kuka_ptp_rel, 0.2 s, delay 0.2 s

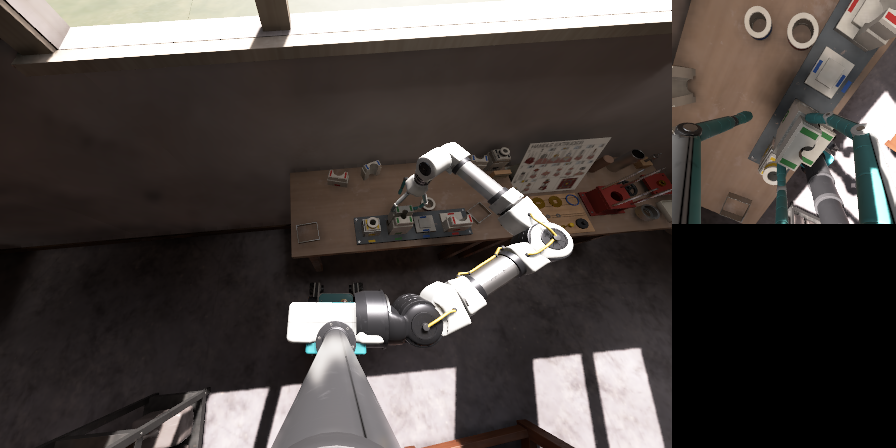R joints 105 65 -106 102 -82 84 29, 479 -293 174, -1 6 -100, -99 -11 0, 91, tips 0 -61 199, 42 19 201, -44 20 201. Torso joints 401. Base. Camera 46 -10 1060, 36 1 -93, 1 -100 -1

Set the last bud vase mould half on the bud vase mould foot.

PTP_REL {A1 -0.06, A2 -0.07, A3 -0.01, A4 0.01, A5 -0.03, A6 -0.07, A7 0.08}
GRIP(76.1)
